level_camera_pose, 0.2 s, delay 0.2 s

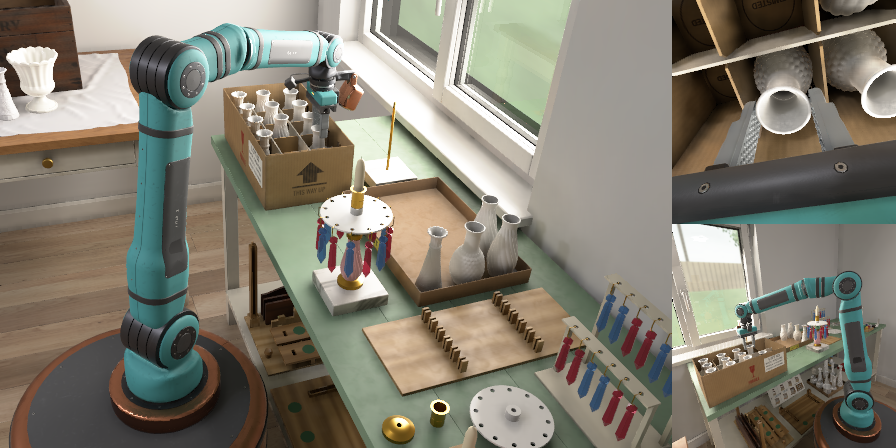R 5 814 1701, 0 100 0, -36 0 93, 45. Base. Camera 962, 3 55 83, 100 -6 0
R501703675500600500464500593045 B500500500

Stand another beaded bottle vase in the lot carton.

R501704675500600500464500593060
